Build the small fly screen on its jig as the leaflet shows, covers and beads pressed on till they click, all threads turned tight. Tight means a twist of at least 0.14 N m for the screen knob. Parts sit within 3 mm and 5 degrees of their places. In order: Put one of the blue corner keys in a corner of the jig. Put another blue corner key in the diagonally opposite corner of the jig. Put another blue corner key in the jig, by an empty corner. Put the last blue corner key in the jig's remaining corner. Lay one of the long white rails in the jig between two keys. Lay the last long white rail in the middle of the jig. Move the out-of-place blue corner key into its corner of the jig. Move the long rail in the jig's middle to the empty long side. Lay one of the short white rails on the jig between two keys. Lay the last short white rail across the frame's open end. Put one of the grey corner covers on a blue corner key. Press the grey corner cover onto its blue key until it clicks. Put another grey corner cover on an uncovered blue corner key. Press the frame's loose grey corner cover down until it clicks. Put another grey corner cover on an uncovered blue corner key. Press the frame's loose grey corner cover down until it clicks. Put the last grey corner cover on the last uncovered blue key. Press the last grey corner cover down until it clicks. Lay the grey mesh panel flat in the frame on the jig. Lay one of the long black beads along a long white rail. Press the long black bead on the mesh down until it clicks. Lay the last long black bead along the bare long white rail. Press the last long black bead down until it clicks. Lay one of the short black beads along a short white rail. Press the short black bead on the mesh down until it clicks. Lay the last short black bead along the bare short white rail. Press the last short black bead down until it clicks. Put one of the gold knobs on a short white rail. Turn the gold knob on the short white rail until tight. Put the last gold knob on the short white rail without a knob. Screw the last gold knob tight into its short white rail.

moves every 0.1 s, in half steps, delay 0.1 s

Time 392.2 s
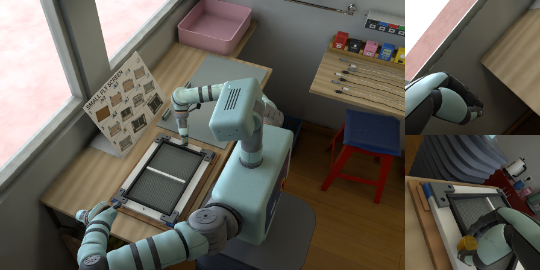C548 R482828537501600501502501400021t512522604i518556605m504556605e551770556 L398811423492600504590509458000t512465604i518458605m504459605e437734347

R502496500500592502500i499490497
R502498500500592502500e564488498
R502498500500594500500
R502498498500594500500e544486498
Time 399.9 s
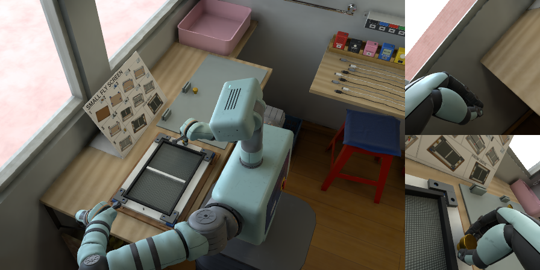C548 R481829537499600499482501598020t512523604i518556605m503556605e556809521 L398812423492600504590509458000t512465604i518458605m504459605e437734348

R502498496502586496500e391514356
R502498494502552496500
hold
hold
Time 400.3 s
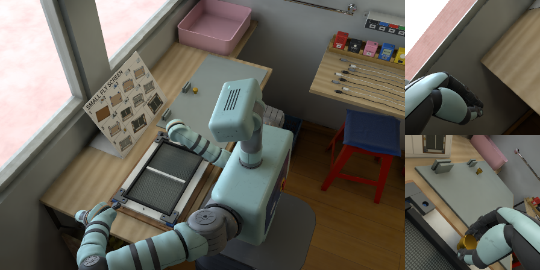C548 R481829537499600500539500592020t513522604i518555605m503556605e537814492 L398812423492600504590509458000t512465604i518458605m504459605e437734348

hold
hold
hold
Rt501509498i499494498m500499499
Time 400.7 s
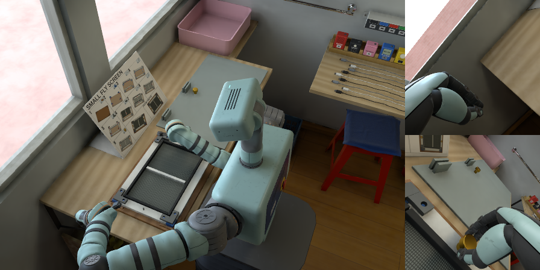C548 R481829537500600501539499592020t514522604i518556605m503556605e537814492 L398811423492600504590509458000t512465604i518458605m504459605e437734347

Rt500501500i500499500m500499500
Rt500499500i500501500m500501500
R502496500500492500500t500498500i500501500m500501500
R502496500500460500500t500498500i500502500m500502500
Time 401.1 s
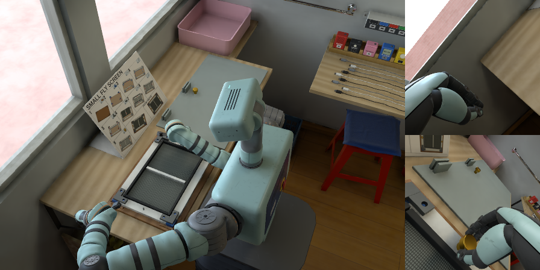C548 R481829537500600501538499592023t513521604i518557606m503557605e537814492 L398812423492600504590509458000t512465604i518458605m504459605e437734347

R502498500500428500500t500498500i500502500m500503500
R504498502498412500500t500496500i500505500m500505500e597482628 Lt501497499
R504498502498406500500
R504498500498406500500
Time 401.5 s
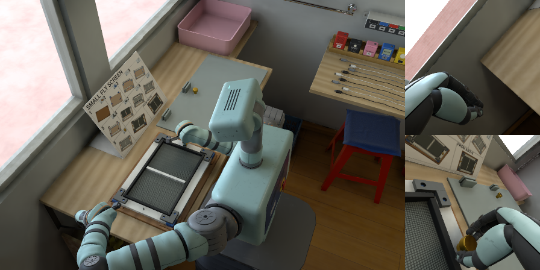C548 R481829537500600501486499599030t513518604i518561606m503561605e552813509 L398812423492600504590509458000t512465604i518458605m504459605e437734347

R504498498498408498500
R502498498498408498500
R502496500496406500500m501500500
R502494500496406502500
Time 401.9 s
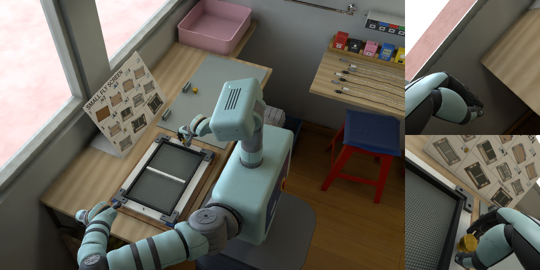C548 R481829536502600501425500566034t513516604i518563606m503563605e569797536 L398812423492600504590509458000t512465604i518458605m504459605e437734348

R502494500498406502500
R502496500498408502500
R502496500498408500500
R500496502498408500500
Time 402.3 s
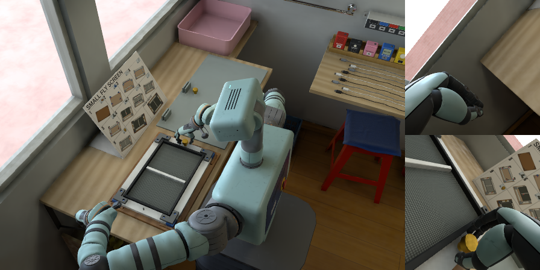C548 R482829536501600501400501502034t513516604i518563606m504563605e576777550 L398811423492600504590509458000t512465604i518458605m504459605e437734348

R500494504498408502500e466456524
R500494504498408502500
R500494500498408500500
R500494498498408500500
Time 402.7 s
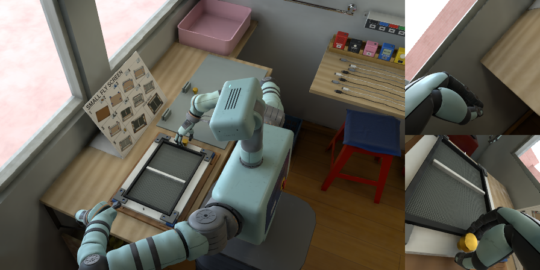C548 R482829537501600501422501437034t513516604i518563606m504563605e570767556 L398811423492600504590509458000t512465604i518458605m504459605e437734348

R500496498498408500500
R500496498500408500500
R500496498500408500500t500502500i500496500m500498500
R500496498500408500500t500504500i500494500m500496500
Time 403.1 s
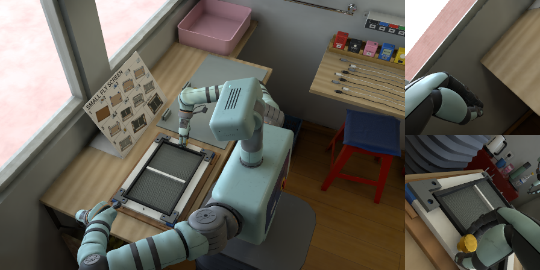C548 R482829537500600500481500402034t513516604i518563606m504563605e556770556 L398812423492600504590509458000t512465604i518458605m504459605e437734348

R500496500502406500500t500504500i500494500m500496500
R500496500502406498500t499504500i500495500m500496500
R500496500502414498500t499504500m500496500
R500496500502448500500t500501500m499500500
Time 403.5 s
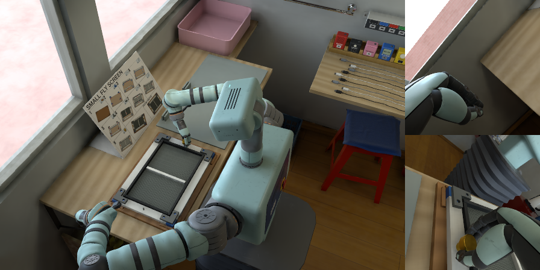C548 R481829537500600499549499413025t513520604i518557606m504558605e539770554 L398812423492600504590509458000t512465604i518458605m504459605e437734348

R502498500502490500500t500506499i499494498m500500499
R502498498502536500500t501511497i499490497m500498499
R502498498502574500500t500506498i500493498m500499500
R504498500500590500500t501504499i500495499
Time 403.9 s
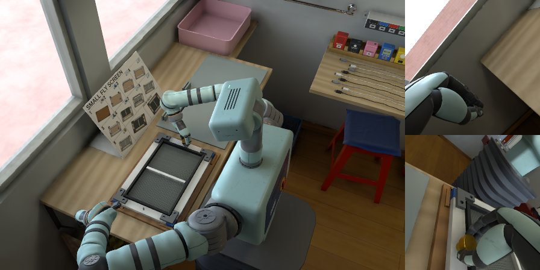C548 R481829537500600501544500410022t512522604i518556605m504556604e537770554 L398812423492600504590509458000t512465604i518458605m504459605e437734347

R504496500500592500500t502505499
R502496500500592500500t503507499i499494499
R500498498500592502500t503509498i499493498
R502498498500594502500t503510498i499492498m500499500
